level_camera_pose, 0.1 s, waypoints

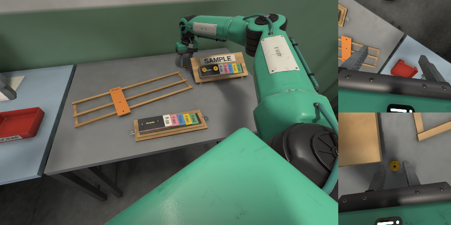R 96 487 772, 1 100 0, -97 1 -25, 40. L -353 194 175, 0 100 0, -83 0 -56, 110. Base. Camera 513, 0 77 64, 100 0 0
R524622443501600500403501475040 L412548294500600500417500444110 B500500500

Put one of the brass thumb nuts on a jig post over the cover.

R524625443500600500403500475040
